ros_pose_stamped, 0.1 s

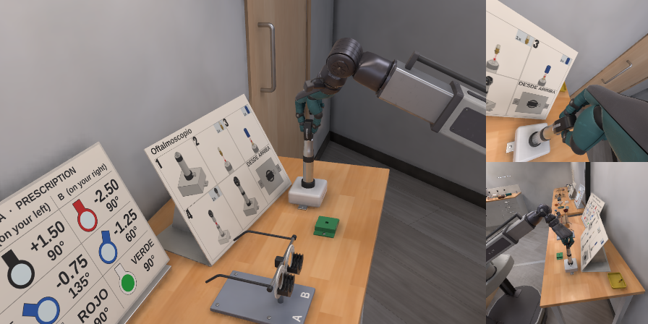R 664 159 212, 1 0 -100, 92 -40 0, 14, tips 6 33 120, 23 56 121, 9 67 123, -8 29 65, -17 31 57. Base. Camera 125 1097 646, 57 -70 -44, -79 -61 -5
pose: {position: {x: 0.6637, y: 0.1592, z: 0.2116}, orientation: {x: 0.837, y: 0.547, z: 0.004, w: 0.000}}
gripper: {position: 0.0141}
thumb: {thumb_x: 0.0058, thumb_y: 0.0328, thumb_z: 0.1200}
index: {index_x: 0.0233, index_y: 0.0565, index_z: 0.1213}
middle: {middle_x: 0.0087, middle_y: 0.0673, middle_z: 0.1230}
ring: {ring_x: -0.0084, ring_y: 0.0286, ring_z: 0.0652}
little: {little_x: -0.0170, little_y: 0.0309, little_z: 0.0566}
base: {forward: 0.0000, left: 0.0000, turn_left: 0.000}

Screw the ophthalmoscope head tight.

pose: {position: {x: 0.6635, y: 0.1563, z: 0.2122}, orientation: {x: 0.860, y: 0.509, z: 0.000, w: -0.001}}
gripper: {position: 0.0006}
thumb: {thumb_x: 0.0226, thumb_y: 0.0624, thumb_z: 0.1053}
index: {index_x: 0.0215, index_y: 0.0481, index_z: 0.1184}
middle: {middle_x: 0.0047, middle_y: 0.0473, middle_z: 0.1140}
ring: {ring_x: -0.0085, ring_y: 0.0286, ring_z: 0.0634}
little: {little_x: -0.0165, little_y: 0.0309, little_z: 0.0579}
base: {forward: -0.0001, left: 0.0000, turn_left: 0.000}
